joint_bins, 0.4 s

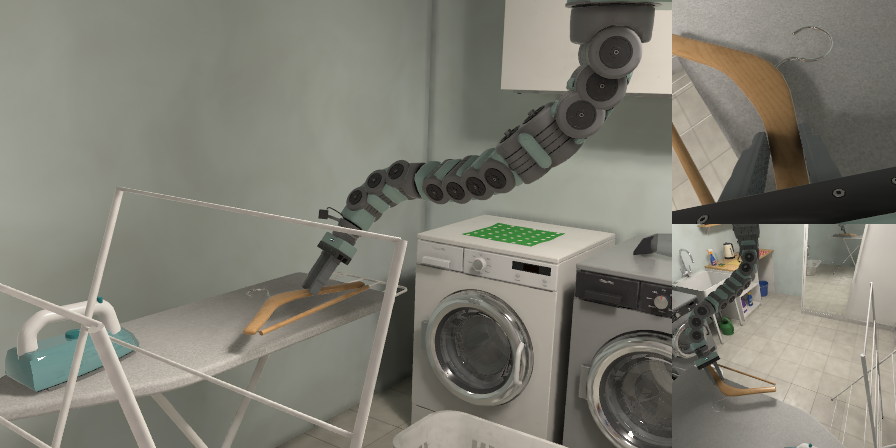R joints 15 16 22 7 63 -25 -78, 673 -369 953, 56 19 -81, 33 -94 1, 33. Torso joints 554. Base. Camera 780 1461 1498, -9 -97 -20, -100 9 1

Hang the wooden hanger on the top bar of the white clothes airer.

120 116 141 147 154 123 182 0 128 128 128 128
